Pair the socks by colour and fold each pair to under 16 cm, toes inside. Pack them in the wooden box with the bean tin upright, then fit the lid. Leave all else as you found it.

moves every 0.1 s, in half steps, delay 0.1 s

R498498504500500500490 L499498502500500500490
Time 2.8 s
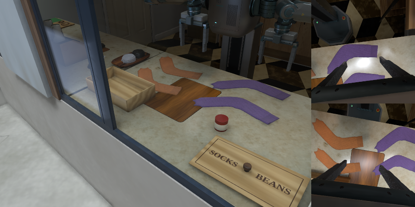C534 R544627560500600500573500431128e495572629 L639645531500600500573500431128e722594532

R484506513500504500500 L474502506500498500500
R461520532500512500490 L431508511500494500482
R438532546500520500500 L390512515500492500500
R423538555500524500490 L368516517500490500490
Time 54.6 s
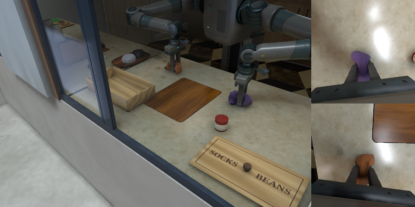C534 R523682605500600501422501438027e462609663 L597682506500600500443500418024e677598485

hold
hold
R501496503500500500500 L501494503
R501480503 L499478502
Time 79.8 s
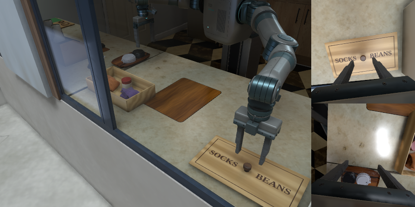C534 R478644629500600500430500428115e463587712 L572663401500600500574500433071e614598475

hold
hold
L502526505499500502490
L502554505499500502489
L503568503
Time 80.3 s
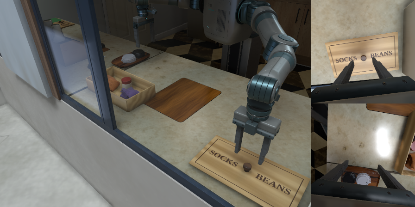C534 R478644629500600500430500428115e463587712 L572665401500600500574500433060e616600475

L501562503
L501552503e482518501
L500544504e482514501
L501528503e483512504
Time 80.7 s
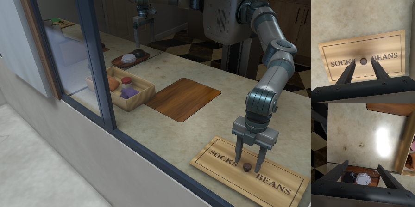C534 R478644629500600500430500428115e463587712 L572675401500600500574500433060e615604475

Le486508503
hold
L502498505500500500460
L502496505500500500460
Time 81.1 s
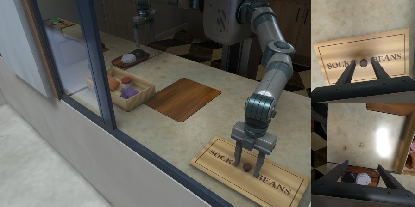C534 R478644629500600500430500428115e463587712 L572679401500600500574500433060e614605475

L502496505500500500460
L500496504500500500490
L500488504500500500490
L500448504500500500490
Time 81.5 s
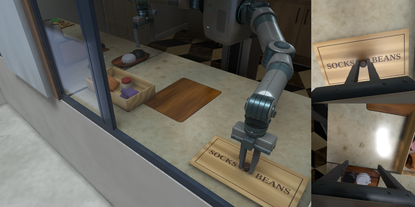C534 R478644629500600500430500428115e463587712 L572679401500600500574500433027e614605475

L500402504
L496368509
L488364519
L472386536
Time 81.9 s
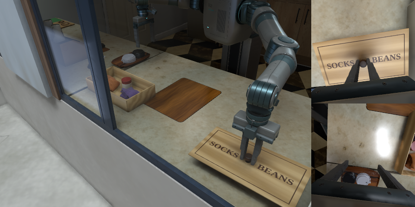C534 R478644629500600500430500428115e463587712 L571662402500600500574500433027e616598474

L452416554
L430450577e512490496
L412472594e504498500
L405486606e496504500
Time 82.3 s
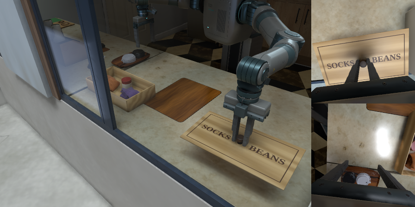C534 R478644629500600500430500428115e463587712 L563652410500600500574500433027e619595474

L401492611500502500500e480506501
L398496612e469506502
L396496611
L396496611
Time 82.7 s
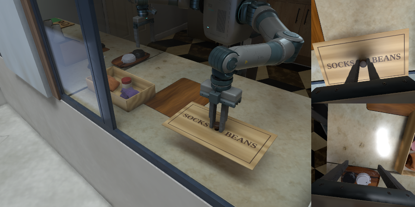C534 R478644629500600500430500428115e463587712 L545651430500600499574499433027e617595474

L395494613502502501500
L396494611
L396494611
L397496609e419504519
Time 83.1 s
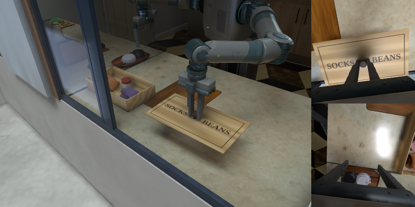C534 R478644629500600500430500428115e463587712 L530651446500600500574500432027e610596475

L397496609e417500522
L397494609e411496526
L399494610
L400494608500502500500
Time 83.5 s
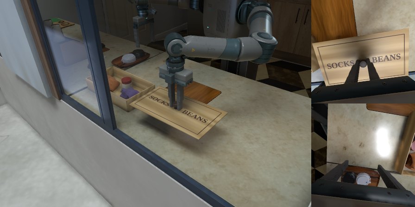C534 R478644629500600500430500428115e463587712 L513651464500600500573500432027e597597479

L400494608
L398494607
L398494607501502503500
L397494609e396492559
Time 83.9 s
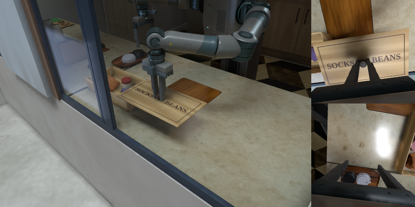C534 R478644629500600500430500428115e463587712 L493650484501600500573499431027e577597487

L400494608
L400494608
L400494608
L400496606500502500500
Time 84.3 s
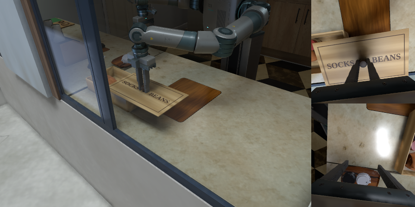C534 R478644629500600500430500428115e463587712 L476650501500600500573500431027e561596499

L403496605
L410498597
L419498588
Re499504497 L429500579e426486597
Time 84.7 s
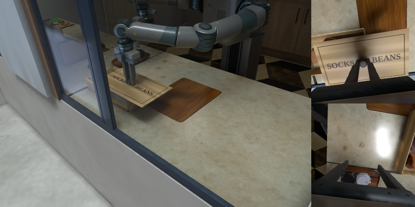C534 R478644629500600500430500428115e463587712 L460650518501600501572500431027e545595515

L440502568
L459500546
hold
L498496506499500502500
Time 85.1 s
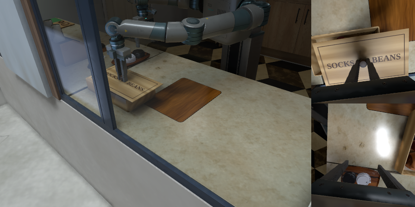C534 R478644629500600500430500428115e463587712 L452651527501600500572500431027e538593525

hold
hold
hold
L492500525497500501500
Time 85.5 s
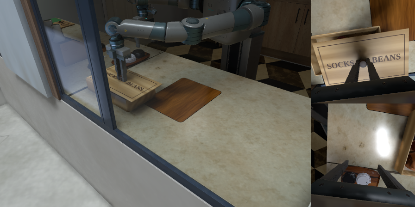C534 R478644629500600500430500428115e463587712 L452651527500600500572500431027e537593526

L482504549
L474508569496502500500
L472510573493502501500
L472510573
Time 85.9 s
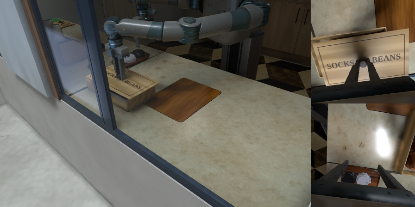C534 R478644629500600500430500428115e463587712 L448653536500600498572499430027e533593533

L473510571495502502500
L479512556
L487516538497500501500
L496522520
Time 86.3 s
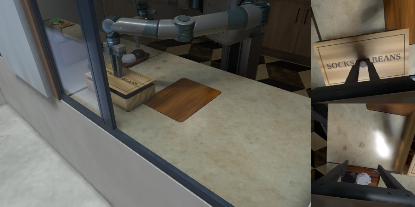C534 R478644629500600500430500428115e463587712 L444655546499600495571497430027e530594541

L501524509
L504518506
L505508509
L505498513
